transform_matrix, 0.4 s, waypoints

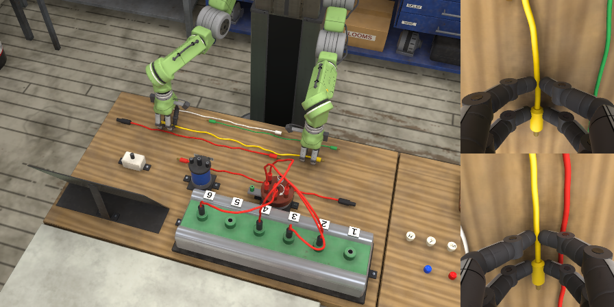R 438 -298 837, 0 0 -100, 100 -1 0, 1, tips 19 -8 145, 18 9 145, -18 12 145, -18 -12 145. L 443 215 838, 0 0 -100, -100 1 0, 2, tips 18 9 145, 18 -9 145, -18 -12 145, -18 12 146. Base. Camera 1538 307 2252, -58 -20 -79, -30 95 -2
right matrix: 0.010 1.000 -0.001 0.438 1.000 -0.010 0.001 -0.298 0.001 -0.001 -1.000 0.837; gripper: 0.001; thumb: 0.019 -0.008 0.145; index: 0.018 0.009 0.145; middle: -0.018 0.012 0.145; ring: -0.018 -0.012 0.145
left matrix: -0.014 -1.000 -0.001 0.443 -1.000 0.014 0.003 0.215 -0.003 0.001 -1.000 0.838; gripper: 0.002; thumb: 0.018 0.009 0.145; index: 0.018 -0.009 0.145; middle: -0.018 -0.012 0.145; ring: -0.018 0.012 0.146
base: 0.000 0.000 0.000

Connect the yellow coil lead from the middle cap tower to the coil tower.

right matrix: 0.011 1.000 0.002 0.437 1.000 -0.011 0.004 -0.294 0.004 0.002 -1.000 0.871; gripper: 0.000; thumb: 0.019 0.021 0.126; index: 0.018 -0.033 0.113; middle: -0.018 -0.033 0.113; ring: -0.018 0.033 0.113
left matrix: -0.013 -1.000 0.000 0.442 -1.000 0.013 0.001 0.210 -0.001 0.000 -1.000 0.872; gripper: 0.000; thumb: 0.019 -0.019 0.127; index: 0.018 0.030 0.116; middle: -0.018 0.029 0.117; ring: -0.018 -0.030 0.118
